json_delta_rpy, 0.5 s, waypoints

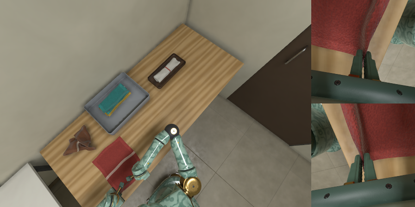R 412 -84 40, -2 3 -100, 100 -2 -2, 6. L 415 127 40, -2 0 -100, -100 -4 2, 6. Base. Camera 388 -218 1180, 25 -22 -94, -71 -70 -2

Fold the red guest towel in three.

{"right": {"position": {"x": 32.0, "y": -2.7, "z": 38.1}, "rotation": {"roll": -0.3, "pitch": 7.9, "yaw": 0.0}, "grip": 0.07}, "left": {"position": {"x": 30.2, "y": -2.6, "z": 38.6}, "rotation": {"roll": 0.0, "pitch": 8.0, "yaw": 0.0}, "grip": 0.06}, "base": {"forward": -0.1, "left": 0.0, "turn_left": 0.0}}
